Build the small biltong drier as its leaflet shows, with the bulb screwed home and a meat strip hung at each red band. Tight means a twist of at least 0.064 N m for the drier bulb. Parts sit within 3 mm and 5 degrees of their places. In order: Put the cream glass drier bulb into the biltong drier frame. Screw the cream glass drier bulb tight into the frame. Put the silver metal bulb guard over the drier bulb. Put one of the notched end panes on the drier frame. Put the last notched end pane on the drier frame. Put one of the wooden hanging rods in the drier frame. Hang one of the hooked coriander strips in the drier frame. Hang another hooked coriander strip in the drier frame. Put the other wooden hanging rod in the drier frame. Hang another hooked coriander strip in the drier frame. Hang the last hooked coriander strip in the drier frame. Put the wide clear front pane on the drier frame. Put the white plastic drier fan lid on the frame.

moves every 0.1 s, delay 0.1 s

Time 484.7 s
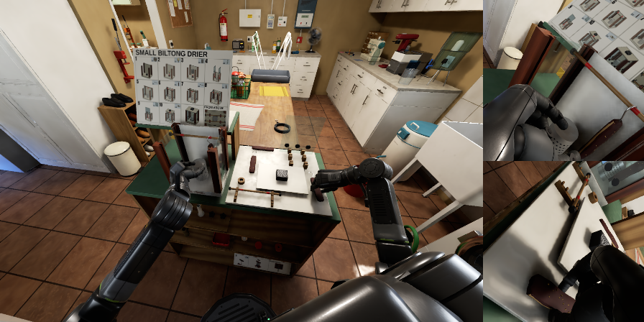C542 R580639353504595532401499517012t514528624i516566625m506543567r490540559l479540553e594621268 L458602352545538581586504450017t515476624i515431625m507456574r490460566l479461559e414624247 E480542

Rm500500497r500501498l500501498 L502500479505498523500
L506501477506498529500e494501493
L510501479506498531500e494500496
R499495500m500501499r499501499l500501499 L512502481506498532500e497499499
R499486500 L515503484506498532500
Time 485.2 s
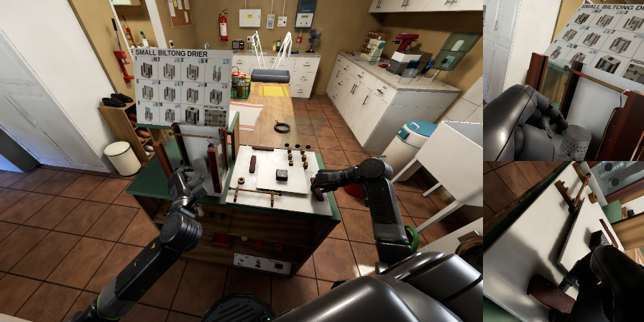C542 R580638354504595532401499517012t514528624i516566625m507543564r490541557l478541551e594621268 L460603343526546585579541454017t515476624i515431625m507456574r490460566l479461559e412624244 E480542

R499475500t502517495i502485495 L517504485506498532500
R499466500t501511497i501490497m500501499r500501499 L519504487506498532500
R495462502499502504500t501509498i501492498r500502499e514486512 L521504488505499532500e505499508
R487461505496504511500e510487516 L522504490505499532500e505498510
R477461508492507518500r500501500 L524504491505499532500e506497511
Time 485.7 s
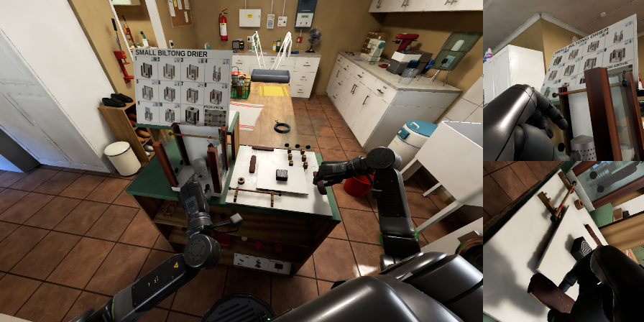C542 R578624354499595530402493519013t515528624i515566625m506545562r490543556l478542551e598616273 L469605336496543590543582462017t515476624i515431625m507456574r490460566l479461559e413624246 E480542

R468462509488510523500t500509498e497492523 L525505492506498532500e508498510
R462463508484513524500e498492520 L525506493506498532500e508497511
R458465506481514523500t500510498i501490498e495495519 L525506494505499532500e508498512
R455466504479516521500t500512497i501488497 L527506495505499532500e508497512
R452469502478517518500t500510498i501490498 L527506496505499532500e509497513
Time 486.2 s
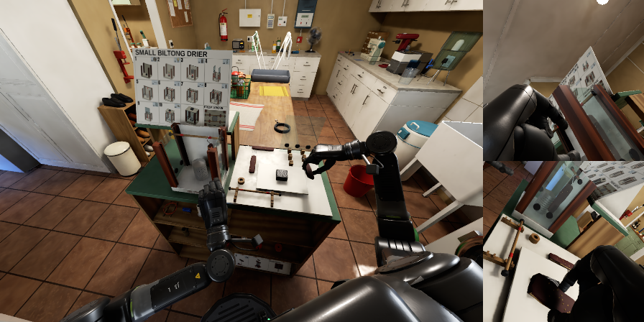C542 R559607357468594508416468544013t515527625i515566625m506545562r490543556l478542551e596614283 L480607333474527593495596471017t515476624i515431625m507456574r490460566l479461559e417623251 E480542

R451472500478517516500t501512497i502489497 L528506497505499531500e510496513
R449475498477518514500t501514496i502487496 L528506498505499532500
R448478497476519513500t501516496i502485496 L528505500506500532500
R447482495476520511500t501518495i502483495 L528506500505500532500
R446486493477520511500t502520494i503482494 L528506502505500531500
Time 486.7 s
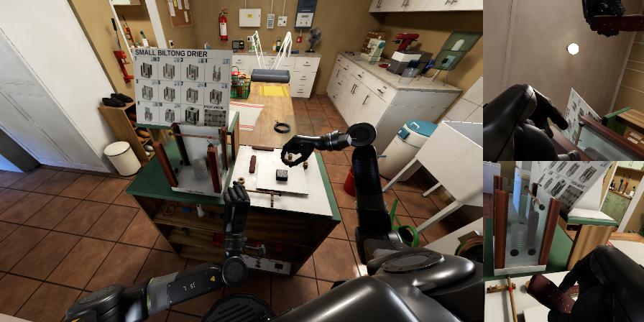C542 R538597356449585488438473574013t514528625i515566625m506545562r490543556l478542551e589615289 L492609333465504594451585478017t515476624i515431625m507456574r490460566l479461559e421621255 E480542

R444489491477522510500i503481494e472511507 L529506503505500532500
R445493491478523510500t502519494e468514504 L528504506506501531500
R445498490481524509500e466515500 L526503508505501530500
R451502491485522508500e468516496 L522502511504501526500
R461504492489518506500 L514500513503501519500
